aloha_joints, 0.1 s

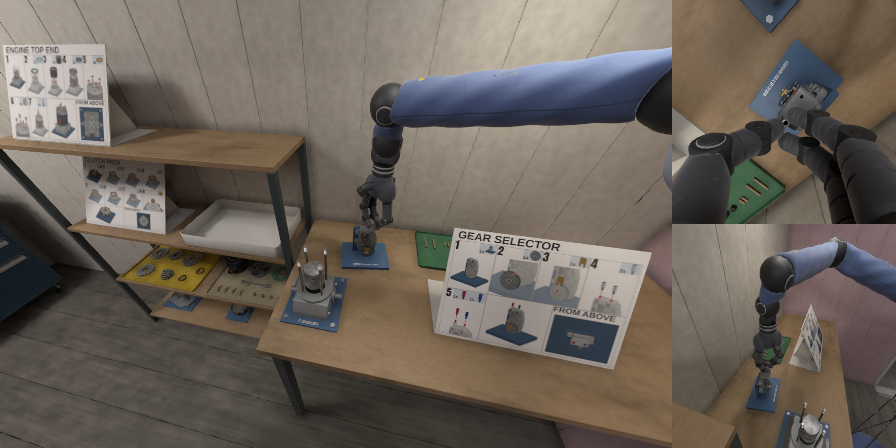R joints 111 15 -104 99 -78 19 127, 739 54 998, 0 1 -100, 69 72 1, 0, tips 0 -11 176, 15 12 179, -15 4 176. Torso joints 624. Base. Camera 140 20 1453, 76 21 -62, 27 -96 0
[1.939, 0.270, -1.814, 1.721, -1.367, 0.327, 2.208, 0.00, 0.000, -0.011, 0.176, 0.015, 0.012, 0.179, -0.015, 0.004, 0.176, 0.624, 0.000, 0.000, 0.000]

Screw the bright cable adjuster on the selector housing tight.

[1.936, 0.272, -1.805, 1.718, -1.376, 0.327, 2.257, 0.01, 0.000, -0.014, 0.176, 0.015, 0.015, 0.179, -0.015, 0.008, 0.176, 0.624, 0.000, 0.000, 0.000]
